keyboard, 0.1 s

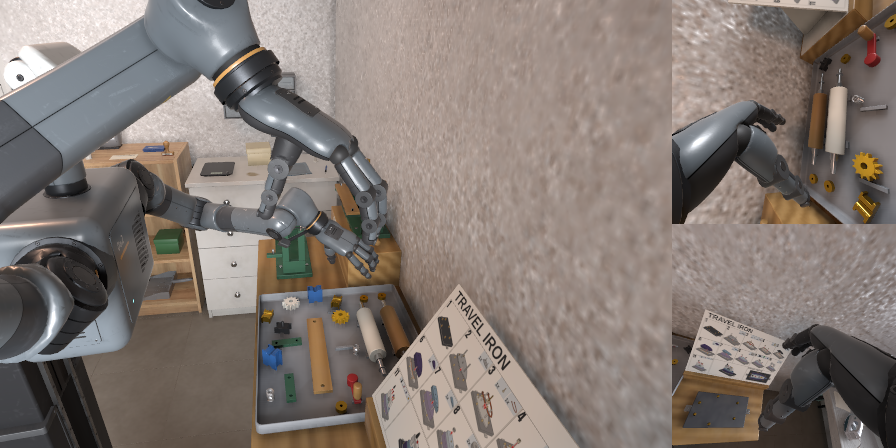R -17 186 405, 0 100 0, 98 0 -21, 96, tips 17 -13 122, 29 106 123, 6 107 125, -18 107 121. L 42 581 941, 32 88 35, -82 8 57, 96, tips 17 13 122, 29 -106 123, 6 -107 125, -18 -107 121. Base. Camera 775, 0 44 90, 100 -1 0

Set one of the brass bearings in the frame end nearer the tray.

L> a17 f15 w1 k4 q4 j5
